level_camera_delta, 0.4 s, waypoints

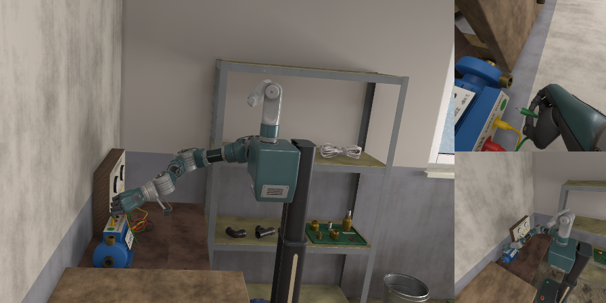R -387 630 1416, -83 51 22, -28 -4 -96, 1, tips 17 35 107, 18 56 108, 6 45 62, -10 43 56, -22 42 51. Base. Camera 851, 2 24 97, 100 -8 0

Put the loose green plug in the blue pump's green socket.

R488519499494500503499t501508496i502491495m500500500r500500499l500500500 B500500500
